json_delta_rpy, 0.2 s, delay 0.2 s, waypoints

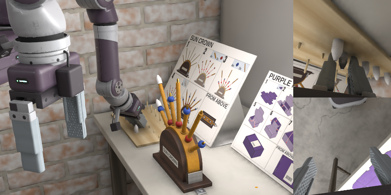R 334 -104 1074, 0 0 -100, 0 100 0, 94. L 133 607 789, 10 63 -77, -99 17 1, 24. Base. Camera 653 -516 1317, -37 86 -34, 92 38 -5

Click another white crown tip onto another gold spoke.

{"right": {"position": {"x": -0.5, "y": 0.6, "z": 0.2}, "rotation": {"roll": 0.1, "pitch": 0.0, "yaw": 0.0}}, "left": {"position": {"x": 0.5, "y": 0.2, "z": 0.5}, "rotation": {"roll": -0.3, "pitch": -0.4, "yaw": -0.5}, "grip": 0.07}, "base": {"forward": 0.1, "left": 0.2, "turn_left": -0.1}}
